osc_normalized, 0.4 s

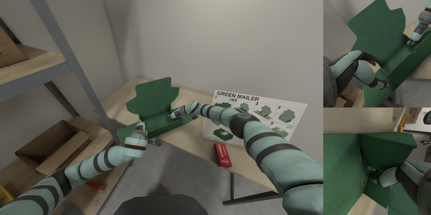R 647 -97 24, 71 27 -65, -46 87 -15, 0, tips 18 35 102, 18 45 105, 3 39 104. L 449 64 123, 33 -12 -94, -93 -21 -30, 60, tips 12 -3 104, 18 -76 106, 3 -76 105. Base. Head -3 39. Camera 131 -2 613, 71 -4 -71, -5 -100 1

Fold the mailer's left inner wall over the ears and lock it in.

[0.000, 0.000, 0.000, 0.000, 0.000, 0.000, 1.00, 0.000, 0.000, 0.000, 0.000, 0.000, 0.000, 0.000, 0.000, 0.000, -0.143, 0.332, -0.032, 0.131, -0.317, -0.230, -0.49, 0.000, 0.000, 0.000, 0.000, 0.000, 0.000, 0.000, 0.000, 0.000, 0.000, 0.000, 0.000, 0.000, 0.000]
